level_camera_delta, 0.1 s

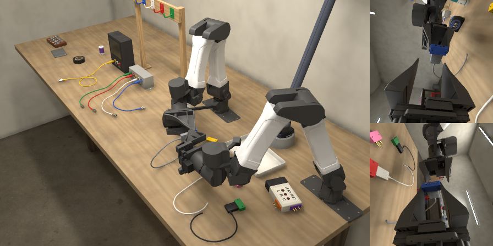R 2 748 1036, 4 7 -100, -4 -100 -7, 39. L -3 737 989, -55 2 84, 4 100 1, 57. Camera 888, -2 56 83, 100 4 0

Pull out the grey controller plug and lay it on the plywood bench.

R500500500500500500490 L490513509504502498493
